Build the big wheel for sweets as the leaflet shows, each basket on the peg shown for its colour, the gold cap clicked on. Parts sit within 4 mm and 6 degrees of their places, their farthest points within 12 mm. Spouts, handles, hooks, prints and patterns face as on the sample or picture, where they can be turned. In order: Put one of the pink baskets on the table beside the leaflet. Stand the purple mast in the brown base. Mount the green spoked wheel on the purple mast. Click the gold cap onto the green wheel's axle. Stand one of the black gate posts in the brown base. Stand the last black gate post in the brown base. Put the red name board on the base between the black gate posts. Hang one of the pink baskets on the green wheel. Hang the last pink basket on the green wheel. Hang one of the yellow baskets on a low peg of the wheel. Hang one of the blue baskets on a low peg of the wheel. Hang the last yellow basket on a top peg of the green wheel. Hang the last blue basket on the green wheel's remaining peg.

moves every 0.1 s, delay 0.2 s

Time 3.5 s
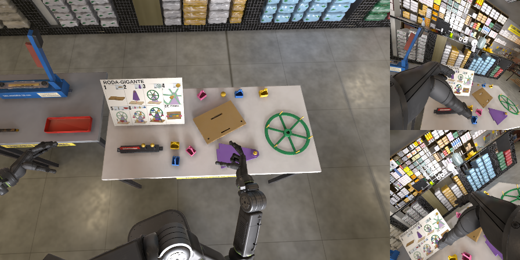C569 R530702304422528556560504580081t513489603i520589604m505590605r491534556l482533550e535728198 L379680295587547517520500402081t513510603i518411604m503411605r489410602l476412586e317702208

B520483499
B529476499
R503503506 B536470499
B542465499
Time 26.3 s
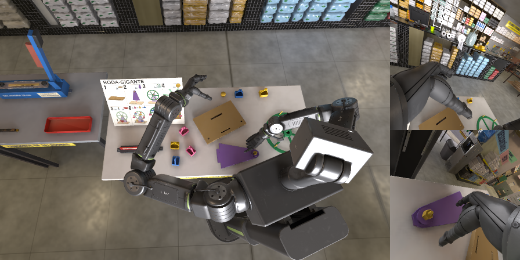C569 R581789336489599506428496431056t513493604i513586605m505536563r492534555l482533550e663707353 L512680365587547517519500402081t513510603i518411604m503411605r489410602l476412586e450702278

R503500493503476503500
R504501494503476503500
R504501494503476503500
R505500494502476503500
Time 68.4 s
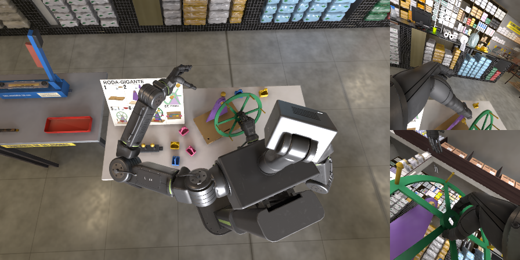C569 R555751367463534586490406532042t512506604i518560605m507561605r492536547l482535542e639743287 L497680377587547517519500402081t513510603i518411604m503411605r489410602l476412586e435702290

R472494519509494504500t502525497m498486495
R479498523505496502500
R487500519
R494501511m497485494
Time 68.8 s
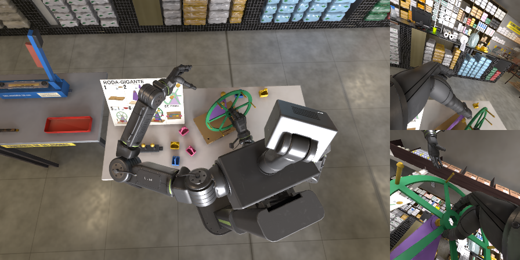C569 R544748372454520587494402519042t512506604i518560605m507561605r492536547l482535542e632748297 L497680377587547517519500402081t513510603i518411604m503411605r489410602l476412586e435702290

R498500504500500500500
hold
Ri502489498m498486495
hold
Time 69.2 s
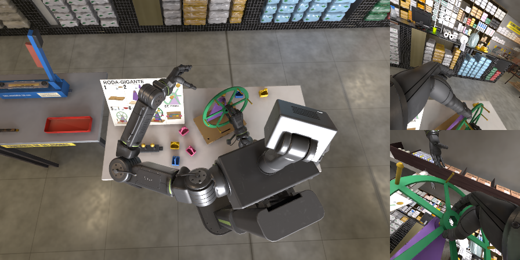C569 R542748375454519587494402518042t512506604i518560605m506561605r492536547l482535542e631749300 L497680377587547517519500402081t513510603i518411604m503411605r489410602l476412586e435702290

hold
hold
R502500499
hold
R502500499
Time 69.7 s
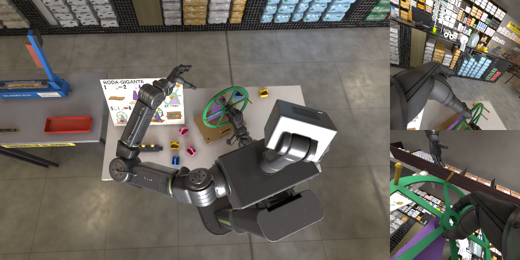C569 R542748375454519587494402519042t512506604i519560606m507561605r492536547l482535542e631749300 L497680377587547517519500402081t513510603i518411604m503411605r489410602l476412586e435702290

hold
Rm497485494
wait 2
R498499507501499503500
R495499514502498505500
R494499515
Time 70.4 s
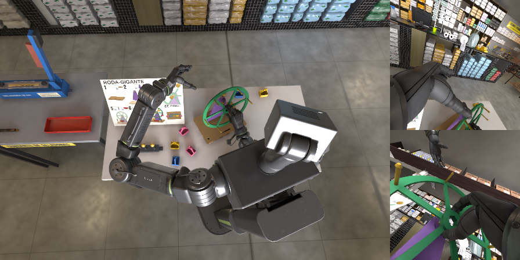C569 R542748375454519587494402519042t512506604i519560606m507561605r492536547l482535542e631749300 L497680377587547517519500402081t513510603i518411604m503411605r489410602l476412586e435702290

R495500511
R497499507
R498499505
R499501503
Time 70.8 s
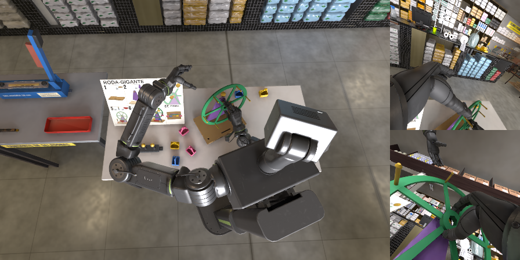C569 R540748380452516586497401517042t512506604i519560606m507561605r492536547l482535542e628751305 L497680377587547517519500402081t513510603i518411604m503411605r489410602l476412586e435702290

R500504501501500501500
R500505500505500503500
R501505500510500506500
R501506501514500508500
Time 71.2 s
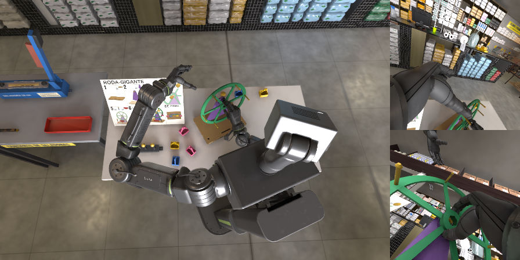C569 R540748381451515586498401516042t512506604i519560606m507562606r492536547l482535542e627751307 L497680377587547517519500402081t513510603i518411604m503411605r489410602l476412586e435702290

R501506501516500508500
R500503501512500506500i500487496m498487495
R500501501508500503500
R499500502e494502503
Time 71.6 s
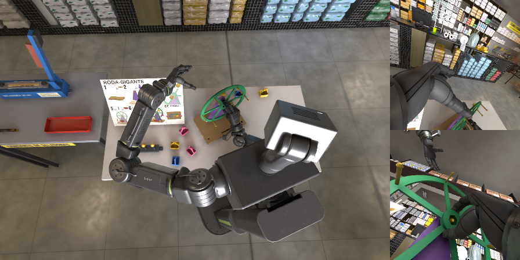C569 R539749381451497587507400500042t512507605i519561606m507562606r492536547l482535542e624752314 L497680377587547517519500402081t513510603i518411604m503411605r489410602l476412586e435702290

R499499504
R498499505
R498499505
R499500504
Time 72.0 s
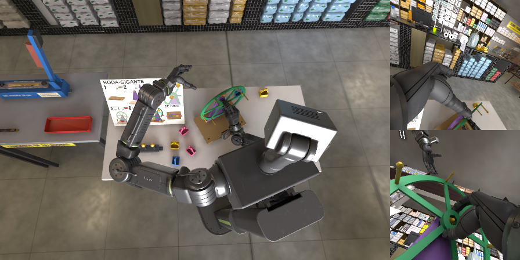C569 R539749382451492587509400495042t512507605i519561605m507562605r492536547l482535542e622753315 L497680377587547517519500402081t513510603i518411604m503411605r489410602l476412586e435702290

hold
hold
hold
Rt501513499i500494499m499493498
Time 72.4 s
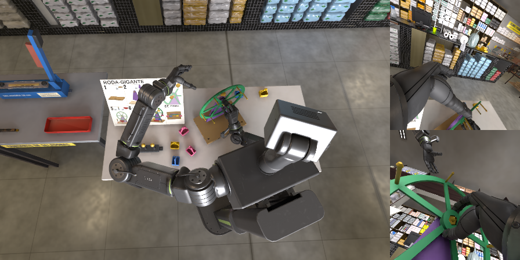C569 R538749383451492587509400495042t512507605i519561605m507562605r492536547l482535542e622753316 L497680377587547517519500402081t513510603i518411604m503411605r489410602l476412586e435702290

Rt500499500i500500499m500499500
R501500499500500501500i500501500m500501500
R501499499t500498500i500502500m500502500
Rt500498500i500502500m500503500
Rt500497500i500503500m500503500
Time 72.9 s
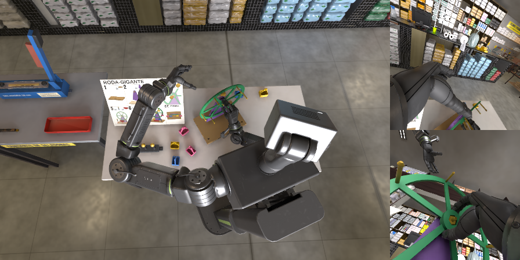C569 R538749383451492587509401495045t513505605i519562605m507563606r492536547l482535542e621753316 L497680377587547517519500402081t513510603i518411604m503411605r489410602l476412586e435702290

Rt500495500i500510500m500510500r500499503l500499503
Rt500497500i501509500m499508500l500499502
Rt500501500r500498506l501498505
Rt500504500m498502500r500500503l500499502
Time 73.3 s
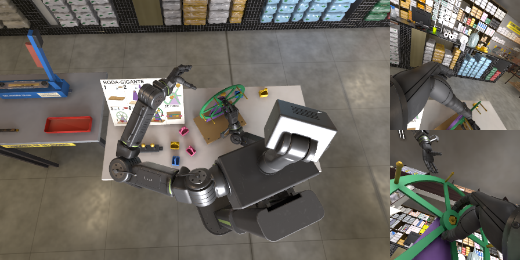C569 R538749383451491587509401495056t512501605i519569605m507570606r492536548l482535544e621753316 L497680377587547517519500402081t513510603i518411604m503411605r489410602l476412586e435702290

Rt500504500r500501503l501498503
Rt500503500r500500502l501499502
hold
Rl500500501
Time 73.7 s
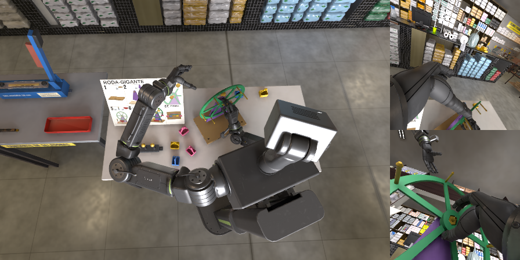C569 R538749383451491587509401495057t512504605i520573605m505573606r492535553l482532547e621753316 L497680377587547517519500402081t513510603i518411604m503411605r489410602l476412586e435702290

Rt500502500r500499501l500500501
hold
R502500498t500502500
R507501489t500502500r500500501l500501501
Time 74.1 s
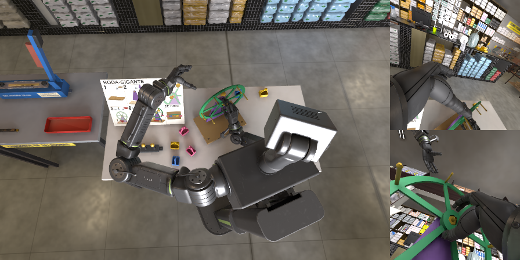C569 R538749383451491587509401495056t513504605i520573605m505574606r492534554l482532549e621753316 L497680377587547517519500402081t513510603i518411604m503411605r489410602l476412586e435702290

R513501478500499499500t500501500i500496500m500497500
R521499473498499498500t500499500i500494500m500495499
R529496475496499497500t500499500e535488480
R540487492492498493500t500503500i500499500m500499500e547480484
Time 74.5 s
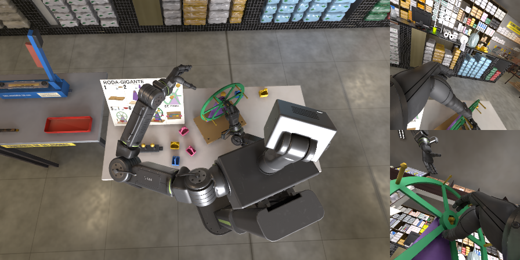C569 R541750379451492587509400496053t513505605i520571605m505572606r492534555l482533550e626752312 L497680377587547517519500402081t513510603i518411604m503411605r489410602l476412586e435702290

R548478511489497489500t501512500i500497500m500497500r500500499l500500499e558471492
R551471527486495487500t500504500i500499500m500498500r499500500l500499500e563464501
R550469534485495486500t500502500i500498500r499500500l500499500e560459507
R548468537484494486500t499500500i500501500r500500501l500500501e554456510
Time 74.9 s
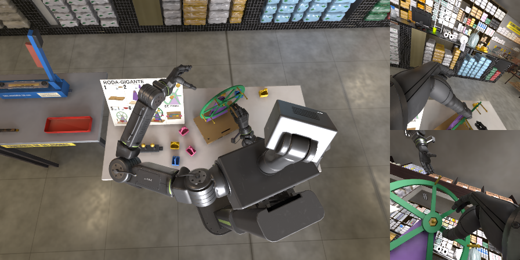C569 R554746378448506586499400506044t513511605i520566605m505568605r492534555l482533550e645743309 L497680377587546517519500402081t513510603i518411604m503411605r489410602l476412586e435702290

R544468539484494486500
R538471541483494487500t500501500
R532474544482494488500
R524478546482493489500l500500499e522465531
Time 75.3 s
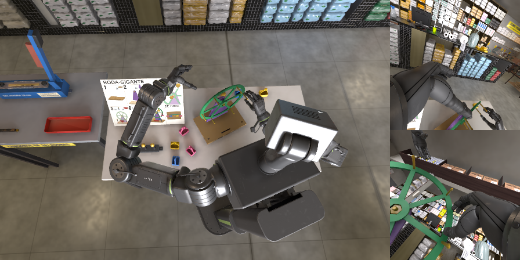C569 R570736391445531578481405525043t512512605i520567605m505567605r492534556l482533551e662728313 L498680377587547517519500402081t513510603i518411604m503411605r489410602l476412586e435702290

R515482547481491491500e520457547
R505487548481491493500e515448562
R498492548480491494500
R493497546481492495500
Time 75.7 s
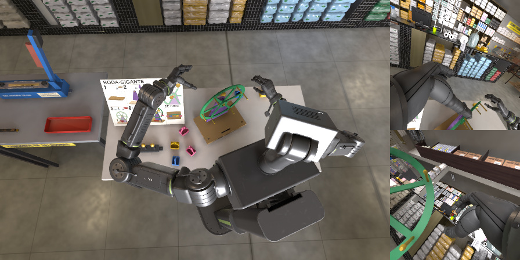C569 R577731406444554563466416542043t513512605i520567605m505567605r492534556l482533550e669714327 L498680377587547517519500402081t513510603i518411604m503411605r489410602l476412586e435702290

R490500543483493496500
R488504541484493497500
R486509540485493497500
R485512540485493497500
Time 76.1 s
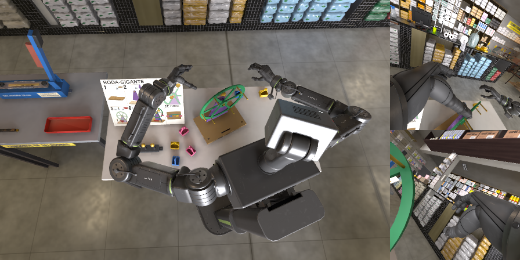C569 R573731421441569543456429554043t513512605i520567605m505567605r492534556l482533550e666702346 L498680377587547517519500402081t513510603i518411604m503411605r489410602l476412586e435702290

R484520542486493495500
R484529546486493492500
R485538547488493488500
R488545544490494486500
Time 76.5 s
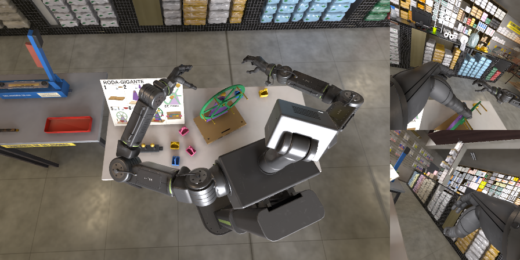C569 R568737434441577524448441562043t513512605i520567605m505567605r492534556l482533550e656698362 L498680377587547517519500402081t513510603i518411604m503411605r489410602l476412586e435702290

R491552538494494484500
R493557531496494482500e443519527
R491560519498493480500
R486561505498493479500
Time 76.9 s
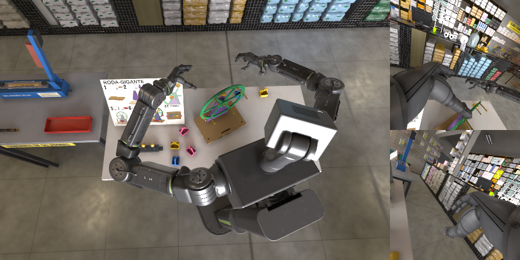C569 R564753448452587510435457563043t513512605i520567605m505567605r492534556l482533550e638700374 L498680377587547517519500402081t513510603i518411604m503411605r489410602l476412586e435702290

R480558490499491478500
R475552476499490479500
R471544465499489480500
R469538456498488481500
